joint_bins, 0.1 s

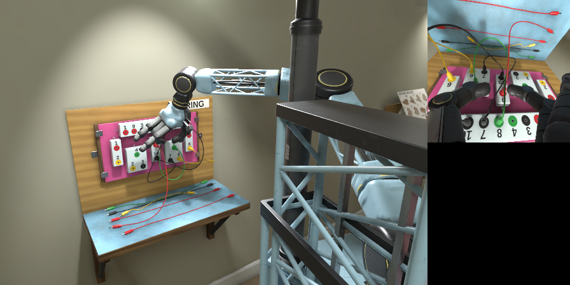R joints -68 60 87 81 -73 68 -49, -269 797 1013, -23 39 -89, -93 -36 8, 30, tips 0 -28 158, 30 124 157, 0 26 160, -30 124 157. Torso joints 337. Base. Camera -418 -308 1342, 28 91 -29, 95 -30 -1

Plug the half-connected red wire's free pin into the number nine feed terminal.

129 126 129 130 129 128 129 44 128 131 128 128 128 128 128 126 128 128 128 128 128 128 128 128
